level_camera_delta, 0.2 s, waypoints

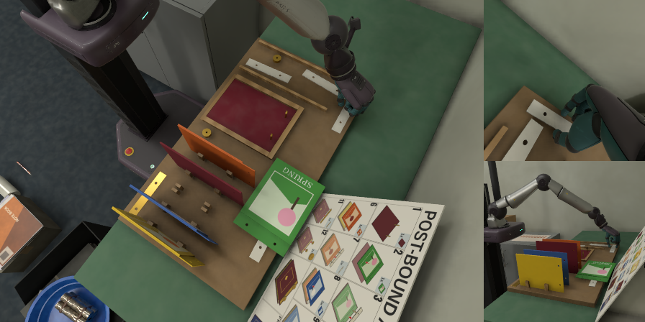R 271 665 399, 0 100 0, 84 0 -54, 15, tips 15 26 124, 15 67 125, 7 44 74, -10 41 65, -22 40 59. Base. Camera 702, -4 94 34, 100 4 0

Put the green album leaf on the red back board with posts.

R496474494501500502500t500501500i500500500m500500500r500499500l501499501 B500500500
